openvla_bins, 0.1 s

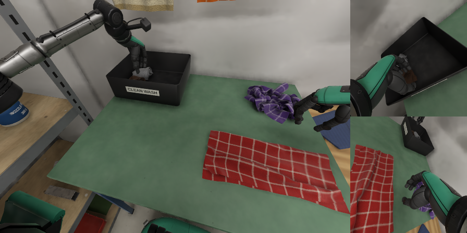R 379 18 394, 4 67 74, -70 -51 50, 28, tips 15 25 124, 24 69 126, 7 68 125, -10 40 66, -21 39 60. L -147 -209 595, 0 75 67, -24 65 -72, 41, tips 15 -19 124, 21 -75 125, 4 -76 125, -12 -76 122, -28 -78 109. Base. Head 17 41. Camera 1307, -3 -67 -74

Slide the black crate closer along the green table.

128 128 128 128 128 128 76 128 128 128 128 128 128 128 128 128 128 128 128 128 128 128 135 135 124 124 127 128 111 128 128 128 128 128 128 128 128 128 128 128 128 128 128 128 128 128 128 128 128
